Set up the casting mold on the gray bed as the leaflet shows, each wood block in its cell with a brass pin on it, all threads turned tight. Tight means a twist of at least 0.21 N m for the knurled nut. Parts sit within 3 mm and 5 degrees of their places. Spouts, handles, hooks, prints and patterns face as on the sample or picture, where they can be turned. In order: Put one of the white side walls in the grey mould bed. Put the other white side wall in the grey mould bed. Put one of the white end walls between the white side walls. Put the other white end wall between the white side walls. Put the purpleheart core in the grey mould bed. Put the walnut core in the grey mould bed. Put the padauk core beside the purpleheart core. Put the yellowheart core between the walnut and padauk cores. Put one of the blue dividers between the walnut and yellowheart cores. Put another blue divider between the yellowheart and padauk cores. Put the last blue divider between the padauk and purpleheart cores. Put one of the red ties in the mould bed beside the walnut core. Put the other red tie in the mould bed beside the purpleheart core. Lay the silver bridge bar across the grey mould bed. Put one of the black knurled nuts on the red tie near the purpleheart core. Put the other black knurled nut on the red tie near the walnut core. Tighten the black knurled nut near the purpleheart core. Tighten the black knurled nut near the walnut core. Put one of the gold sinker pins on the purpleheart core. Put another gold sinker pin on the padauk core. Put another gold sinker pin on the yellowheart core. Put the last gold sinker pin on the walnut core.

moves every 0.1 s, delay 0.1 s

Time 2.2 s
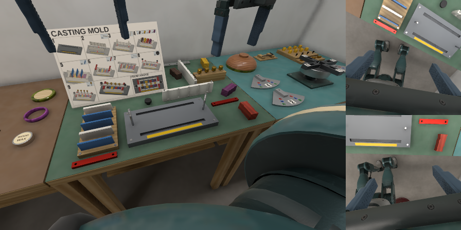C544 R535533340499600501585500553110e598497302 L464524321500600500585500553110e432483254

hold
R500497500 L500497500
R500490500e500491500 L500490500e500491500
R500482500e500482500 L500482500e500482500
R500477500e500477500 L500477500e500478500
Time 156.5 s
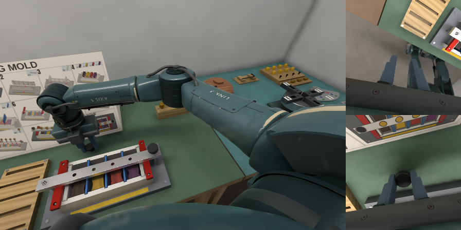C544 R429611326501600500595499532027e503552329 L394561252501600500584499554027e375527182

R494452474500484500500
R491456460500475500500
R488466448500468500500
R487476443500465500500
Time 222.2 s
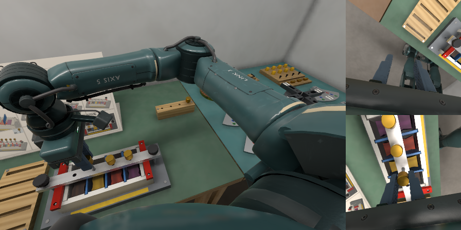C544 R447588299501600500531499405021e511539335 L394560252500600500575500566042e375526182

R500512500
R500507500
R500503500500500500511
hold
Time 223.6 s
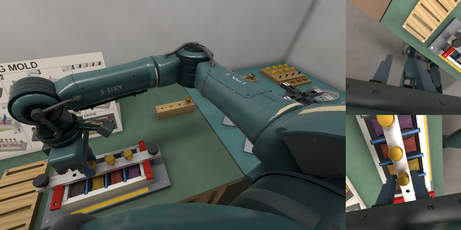C544 R447593299501600499531499405032e511541335 L394560252500600500575500566042e375526182

R502467503
R509473511
R517486521500500500510
R527497533
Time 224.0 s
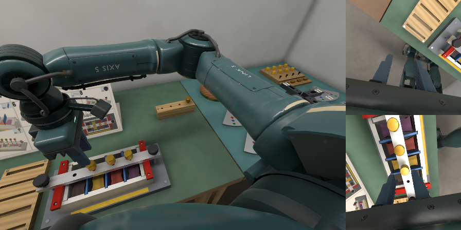C544 R448581300501600499531499405032e513535336 L394560252500600500575500566042e375526182

R535503542
R539506546
R540506547
R540506548e553503505
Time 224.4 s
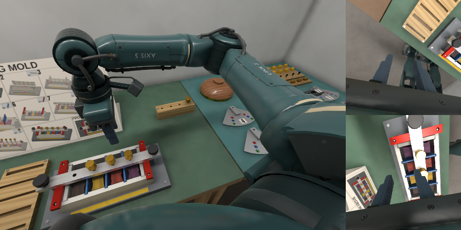C544 R463580317501600499531499405042e532537342 L394560252500600500575500566042e375526182

R540506548e551502501
R540506548500499500500e547504498
R539506547e541505495
R540506549e540503493
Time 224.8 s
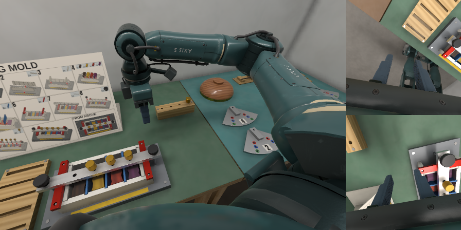C544 R480583338500600499531499405042e554539343 L394561252500600500575500566042e375526182

R541506549
R540505548
R540506547500500500500
R539506548
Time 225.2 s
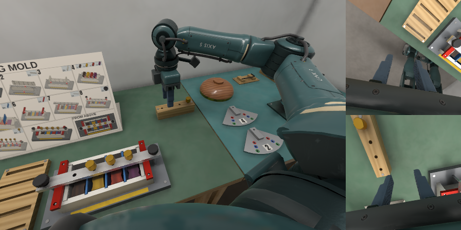C544 R498585359500600499531499405042e569540339 L394560252500600500575500566042e375526182

R538506546
R531510537
R522514526
R512516515
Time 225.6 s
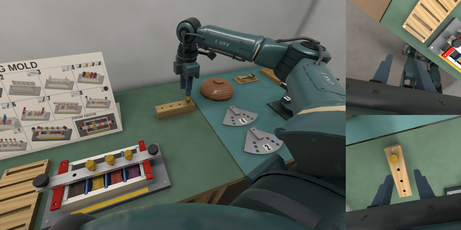C544 R514588378499600499531499405042e576541337 L394560252500600500575500566042e375526182

R504515505
R500509501500500500500
hold
hold
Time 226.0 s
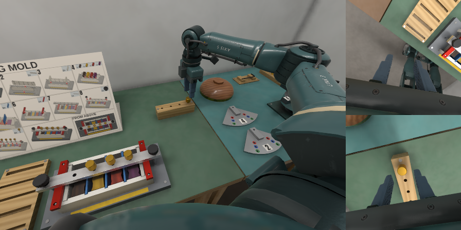C544 R517594382500600499531499405042e577543336 L394560252500600500575500566042e375526182

R500500499
R500501499
R500505500
R499511501
